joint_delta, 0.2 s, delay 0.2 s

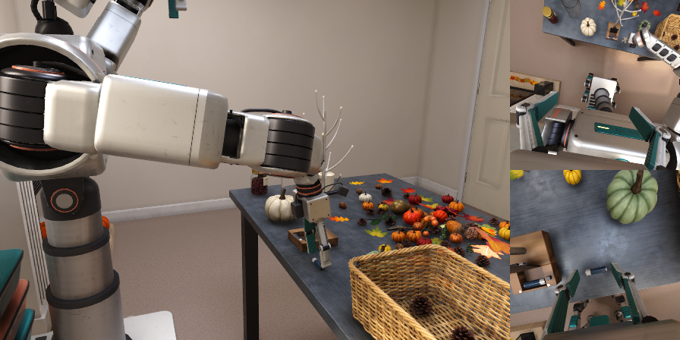R joints 80 13 -103 75 -129 81 -136, 621 -69 37, 17 -1 -99, 0 -100 1, 70. L joints 148 28 -87 92 -96 150 -164, 310 145 652, 0 0 -100, 0 -100 0, 144. Torso joints 305. Camera 183 -908 528, 29 92 -27, 95 -30 -1

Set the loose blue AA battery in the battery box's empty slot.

R488494497485497487500500
